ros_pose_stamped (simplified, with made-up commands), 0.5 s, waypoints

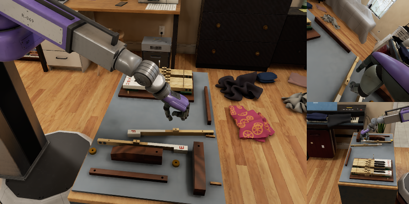R 712 -116 99, 0 0 -100, 99 12 0, 14, tips 15 24 122, 15 71 123, 7 36 86, -9 31 78, -18 32 70. Base. Camera 699 -758 663, -9 79 -61, 99 12 0
pose: {position: {x: 0.7122, y: -0.1165, z: 0.0991}, orientation: {x: 0.665, y: 0.747, z: 0.000, w: 0.000}}
gripper: {position: 0.0144}
thumb: {thumb_x: 0.0148, thumb_y: 0.0241, thumb_z: 0.1222}
index: {index_x: 0.0151, index_y: 0.0707, index_z: 0.1229}
middle: {middle_x: 0.0066, middle_y: 0.0362, middle_z: 0.0864}
ring: {ring_x: -0.0086, ring_y: 0.0315, ring_z: 0.0782}
little: {little_x: -0.0180, little_y: 0.0318, little_z: 0.0700}
base: {forward: 0.0000, left: 0.0000, turn_left: 0.000}

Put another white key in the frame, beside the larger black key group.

pose: {position: {x: 0.7104, y: -0.1159, z: 0.0439}, orientation: {x: 0.665, y: 0.746, z: -0.001, w: 0.002}}
gripper: {position: 0.0142}
thumb: {thumb_x: 0.0145, thumb_y: 0.0242, thumb_z: 0.1222}
index: {index_x: 0.0150, index_y: 0.0710, index_z: 0.1227}
middle: {middle_x: 0.0066, middle_y: 0.0363, middle_z: 0.0865}
ring: {ring_x: -0.0086, ring_y: 0.0314, ring_z: 0.0777}
little: {little_x: -0.0178, little_y: 0.0320, little_z: 0.0705}
